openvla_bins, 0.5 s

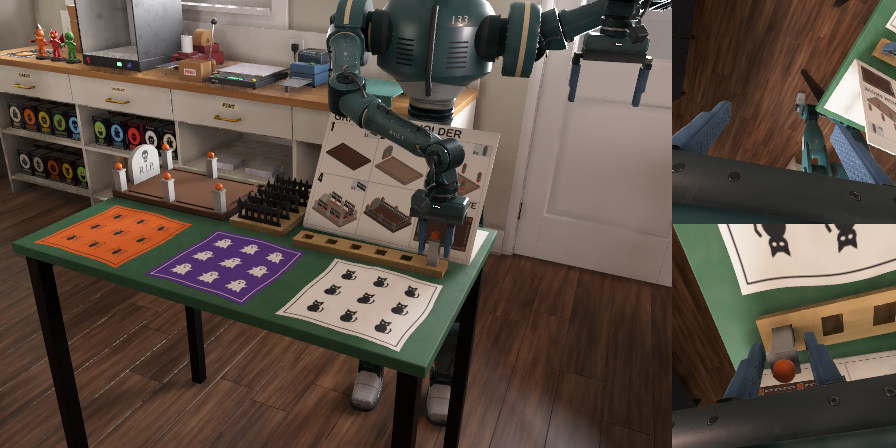R 210 52 1275, -3 90 43, -92 -19 34, 44. L 536 -253 1193, -2 91 42, -97 -12 20, 110. Base. Camera 634, 2 -91 -42

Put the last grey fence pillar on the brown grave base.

128 128 128 128 128 128 1 128 128 128 128 128 128 255 128 128 128
